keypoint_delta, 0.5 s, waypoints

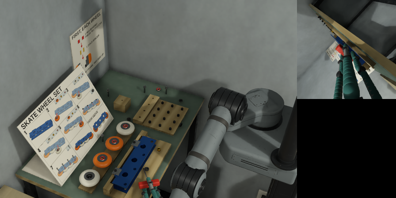R 17 1264 949, -21 24 95, 5 97 -24, 30. Base. Camera 1304, 1 66 75, 100 -1 0

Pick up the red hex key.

R497436510504540492498482504
